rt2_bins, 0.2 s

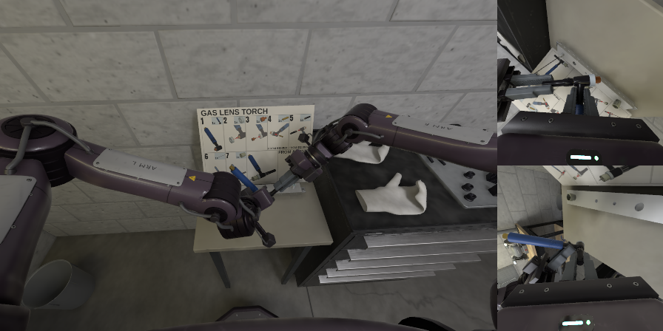R 474 -120 159, -21 68 -70, 15 -68 -71, 13. L 458 -58 136, 68 -32 -66, -18 80 -57, 13. Base. Camera 135 -6 651, 66 -4 -75, -5 -100 0

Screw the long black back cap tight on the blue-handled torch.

0 128 128 128 102 180 66 236 128 128 128 128 128 128 254 128 128 128
